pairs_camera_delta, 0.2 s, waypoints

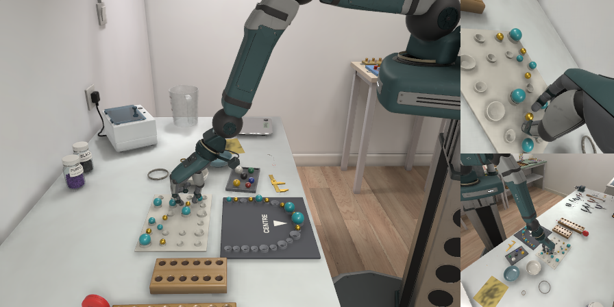R -113 124 981, -1 85 53, -96 15 -25, 10, tips 15 29 125, 15 64 125, 6 44 74. Camera 570, -1 -90 -44

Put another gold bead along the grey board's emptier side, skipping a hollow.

position x=+0 y=+2 z=+1 rotation rx=+0.1 ry=+0.0 rz=+0.1 grip=+1 thumb thumb_x=+0 thumb_y=+0 thumb_z=+0 index index_x=+0 index_y=+0 index_z=+0 middle middle_x=+0 middle_y=+0 middle_z=+0
